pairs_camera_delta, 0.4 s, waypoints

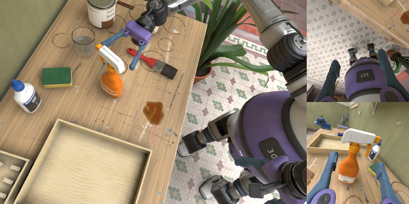R -112 -148 694, -59 76 -25, -80 -59 8, 100. L 247 197 530, -19 38 91, -47 -84 26, 100. Camera 751, 19 -38 -91

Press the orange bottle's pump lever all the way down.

R: position x=-31 y=+41 z=-32 rotation rx=-0.1 ry=+0.2 rz=+0.5 | L: position x=+0 y=+0 z=+0
